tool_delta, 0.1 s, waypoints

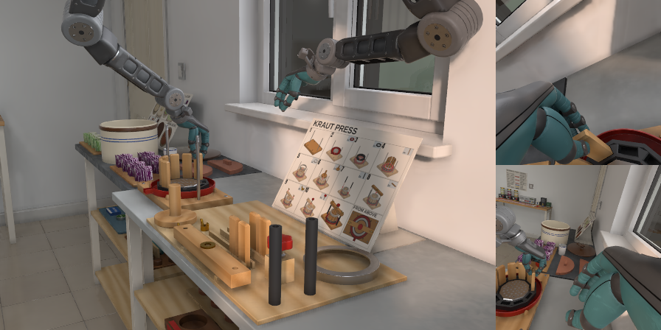R 99 154 1450, -45 89 5, -28 -20 94, 20, tips 15 29 124, 23 64 125, 6 64 126, -10 40 66. L -164 334 1609, -1 100 1, -66 0 -76, 7, tips 15 -34 124, 24 -56 126, 6 -57 126, -10 -42 56. Base. Camera 466, 0 22 97, 100 0 0

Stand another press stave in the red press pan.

R500500501500500500501t500500500i500499500m500500500r500500500 L500500507501501501493t501484495i498509497m500506497r500501501 B500500500
